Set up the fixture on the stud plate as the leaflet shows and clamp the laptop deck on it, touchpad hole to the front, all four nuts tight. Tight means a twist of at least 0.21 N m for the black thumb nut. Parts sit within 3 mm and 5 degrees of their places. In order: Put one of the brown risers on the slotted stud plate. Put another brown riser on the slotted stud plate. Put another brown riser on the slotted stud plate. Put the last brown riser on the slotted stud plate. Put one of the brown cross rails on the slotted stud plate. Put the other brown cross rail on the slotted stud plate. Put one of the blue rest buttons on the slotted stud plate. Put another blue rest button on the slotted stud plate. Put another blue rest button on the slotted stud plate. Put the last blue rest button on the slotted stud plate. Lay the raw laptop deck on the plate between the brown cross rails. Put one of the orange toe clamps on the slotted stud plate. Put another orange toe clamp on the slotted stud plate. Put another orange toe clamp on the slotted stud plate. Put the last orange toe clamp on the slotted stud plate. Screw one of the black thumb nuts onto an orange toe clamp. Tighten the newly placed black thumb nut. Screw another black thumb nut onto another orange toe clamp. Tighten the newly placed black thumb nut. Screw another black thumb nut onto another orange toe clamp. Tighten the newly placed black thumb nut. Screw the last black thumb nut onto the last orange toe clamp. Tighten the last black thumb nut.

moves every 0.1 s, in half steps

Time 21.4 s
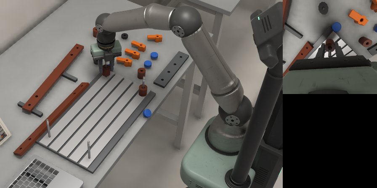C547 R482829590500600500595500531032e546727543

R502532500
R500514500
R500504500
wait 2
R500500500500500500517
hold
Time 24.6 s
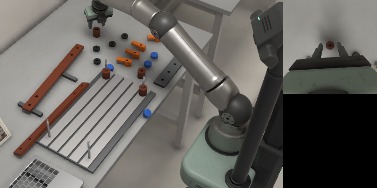C547 R467829661486594531592500539049e533757575

hold
hold
R498512500
R498526500
R500536500
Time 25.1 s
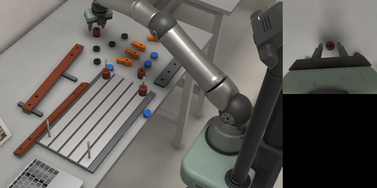C547 R467833661486594531592500539049e532758576

R500536500
R500522500
R500508500500500500478
hold
hold
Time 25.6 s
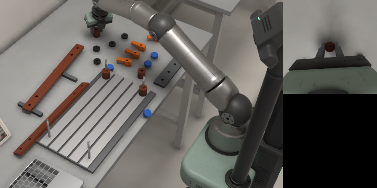C547 R467837661486594531592500539031e532760576

hold
R500498500
R500486498500500500493
R499470489500498500504
R492462459500492498500
R482462423499486498500
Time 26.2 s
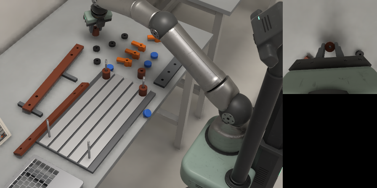C547 R465830655485594531590500543031e532755573

R477466395499482498500e505440433
R476472382497480497500e506442429
R475476378497478497500
R475476378498478500500
R474478376498478500500
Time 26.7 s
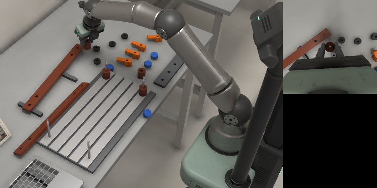C547 R458823622481595526580500560031e535739554

R473476378499478498500
R473478380497478497500
R475478378498476500500
R475476378498476500500
R473476378498478500500
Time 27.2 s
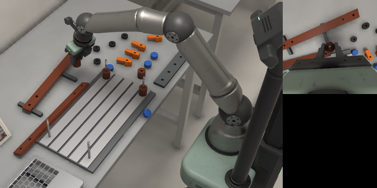C547 R451816588477595520564500577031e540730540

R473478378500478500500
R475476378500478500500
R475476378500478502500
R473478380500478502500
R473478378500478502500
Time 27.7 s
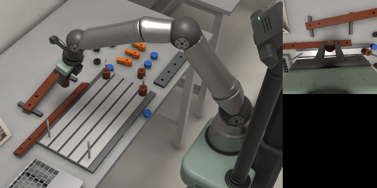C547 R444810554472595514547500588031e544726528

R473476378500478502500
R475476378500478502500
R475478380501478502500
R476482384501478502500
R478488393500480502500
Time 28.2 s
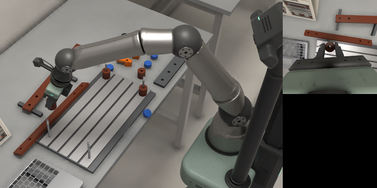C547 R437804521468594509527500596031e544726519

R482500423500486502500
R490512452501490502500
R495512478
hold
R500500502
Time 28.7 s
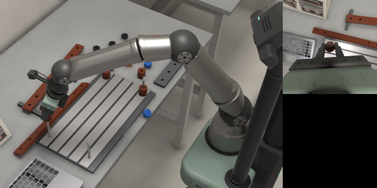C547 R435806512466594507521500598031e542728515

hold
hold
R500504502
R500510502
R500516502
R500518500
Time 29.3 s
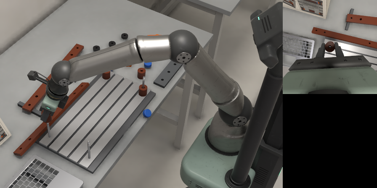C547 R435808512466594507521500598031e541728515

R500526500
R500536500
R500552500
R502566500
R500572502
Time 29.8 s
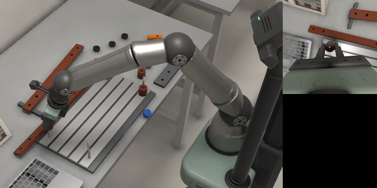C547 R435820512466594507521500598031e538731515

R500568500
R500548500
R502530500
R500512500
R500504500
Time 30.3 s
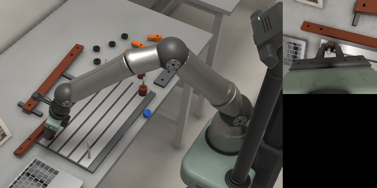C547 R435832512466594507521500598031e534734514

hold
hold
R500502500500500498517
hold
hold
hold
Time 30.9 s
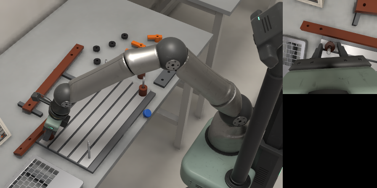C547 R435832512467594507521500598048e534734514

R500492500
R500478500
R502452500
R503424503500502500500
R513402514498504500500
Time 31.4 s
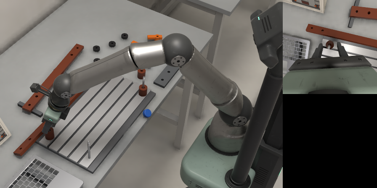C547 R435819513467594508522500598048e538731514

R527394530495508497500
R547414551493516494500
R567454571492522492500
R582488585490526491500
R586504590490526491500
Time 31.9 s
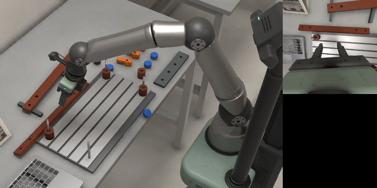C547 R452804530473596506540506591048e552720522

R586508590490528491500
R586510590492528490500
R587510588492528490500
R585510588492528490500
R586510590492528490500
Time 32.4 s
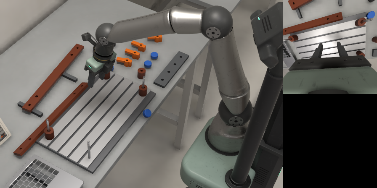C547 R477807555483598504564508577048e566715528

R584510590494528490500
R586510590495528488500
R586508590495528488500
R586510590494528490500
R584510590496528491500
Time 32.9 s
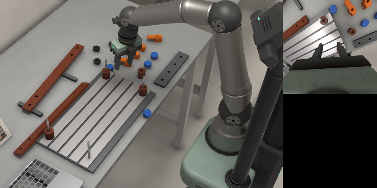C547 R501809580492600501582506556048e573713533

R582520585497528489500
R573536577499524489500e483506516
R557554560500520492500
R538568539499512496500
R521568524499506498500
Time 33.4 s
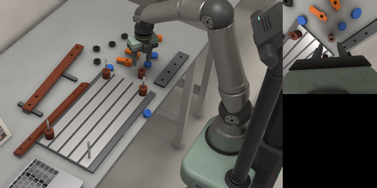C547 R517823597499600500592501540048e568715539

R510558511500504498500
R501538502
R500518500
hold
hold
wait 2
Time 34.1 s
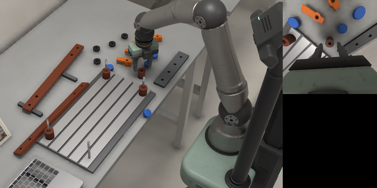C547 R517830597500600500592500539048e564717542

R500512500
R500526500
R498534500
R498532500
R500520500
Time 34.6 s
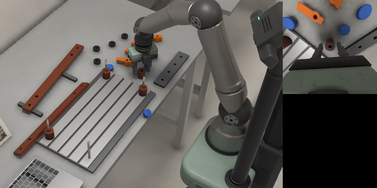C547 R517836597500600500592500539048e560719544

R500508500
hold
R500500500
R500500500500500500478
hold
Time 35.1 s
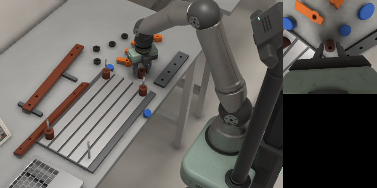C547 R517837597500600500592500539032e559719544

hold
hold
R500492500
R500476500500500500492
R495458486500496500500
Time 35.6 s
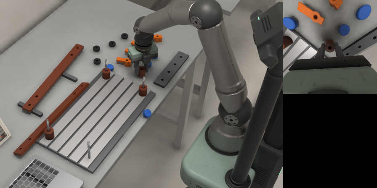C547 R517834597500600500592500539031e561719543

R485442463500490500500
R475442438500484500500
R467456417500480500500
R462470408500476500500
R461478403500474500500
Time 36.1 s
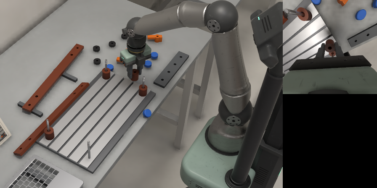C547 R510822579500600501584500554031e570714534

R459480403498476500500
R459480403498476500500
R461478403500476500500
R461478403500476500500
R461480403500476500500
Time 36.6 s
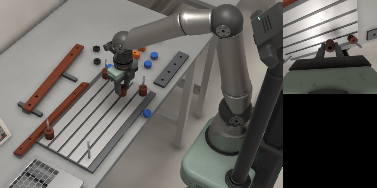C547 R497816550500600501568500574031e573712528

R461480403498474500500
R461480403498474500500
R458480405500476500500
R459480403500476500500
R461480403500476500500
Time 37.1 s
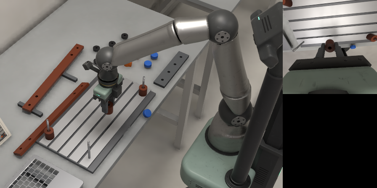C547 R487810525500600501550499586031e569714522

R461480403498476500500
R461478403498476501500
R461482403500474502500
R462484406500476500500
R467494419500480500500e465518468
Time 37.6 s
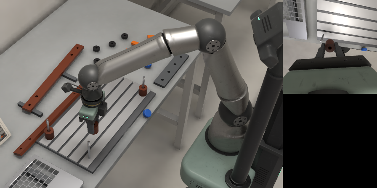C547 R475805496500600500527500596031e560717516

R476508442500486502500
R486514467498492501500
R494508490
hold
hold
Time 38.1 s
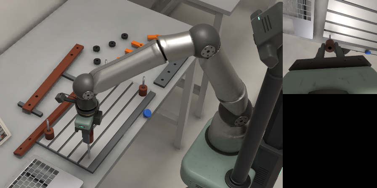C547 R472807490500600500522501598031e555720513

R500500500
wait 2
R500504500
R500510502
R500514502
R500516500
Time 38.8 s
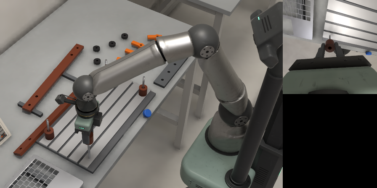C547 R472809490500600499522501598031e555720513

R500524500
R500536500
R500552500
R500566500
R500572500
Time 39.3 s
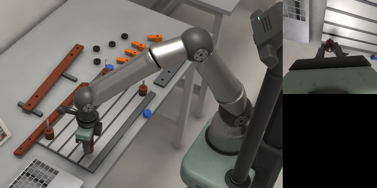C547 R472823490500600500522500598031e551722512

R500568500
R500548500
R502528500
R502512500
R500504500
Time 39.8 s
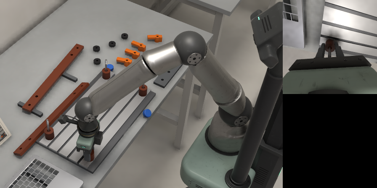C547 R472832490500600500522501598031e546725511

hold
hold
R500502500500500500517
hold
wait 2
R500492500
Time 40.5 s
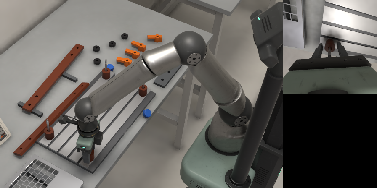C547 R472833490500600500522500598048e546725510

R500480500
R500456502500498500500
R497428503
R491408512498492500500
R480398524492482498500
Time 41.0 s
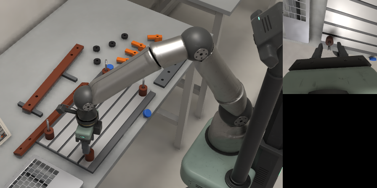C547 R472817491500600499518501598048e552722513

R462418544486468497500
R441460568480452497500
R429498583473442499497
R425516590470438503500
R425522590471438507500
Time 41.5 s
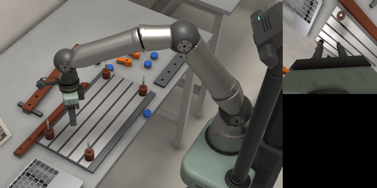C547 R456808510505598480473521594045e540728527

R424526588470438511500
R426528586468440512500
R426532586469444515500
R438544573473452516500
R456558553478464513500
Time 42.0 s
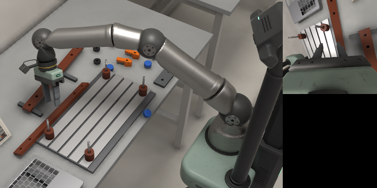C547 R436816534511590458427536557045e519755547

R471558532487478509500
R486552515495490505500
R495534505
R498516501
R500504500
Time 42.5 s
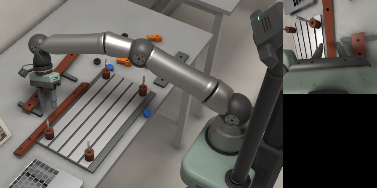C547 R432827538513587453420537547045e514768551

hold
hold
hold
R503508497
R505520495
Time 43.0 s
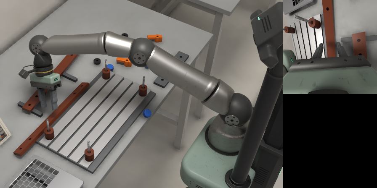C547 R433828538512588453420536547045e514767551

R510532494
R513540491
R513536491
R510528494
R505516497
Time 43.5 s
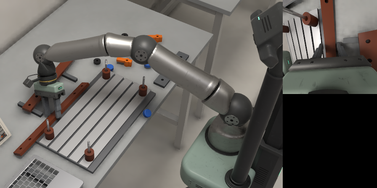C547 R436838536512588453420536547045e515765552

hold
hold
R500502500498500500484
hold
hold
hold
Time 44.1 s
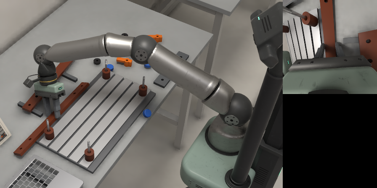C547 R436838536512587453420537547036e516765552

hold
R500486498500500500491
R500468500
R502436500
R503412503501500502500
R514400510505500505500
